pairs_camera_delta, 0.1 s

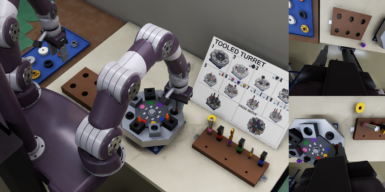R 129 47 1522, 4 64 77, 88 34 -34, 12. L -340 -165 1581, 5 63 77, 77 47 -44, 55. Base. Camera 1362, -4 -63 -77

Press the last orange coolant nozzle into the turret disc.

R: position x=-49 y=-34 z=+30 rotation rx=+0.6 ry=+3.0 rz=+4.0 grip=-6 | L: position x=+0 y=+0 z=+0 rotation rx=+0.0 ry=+0.1 rz=-0.1 | base forward=+0 left=+0 turn_left=+0.0
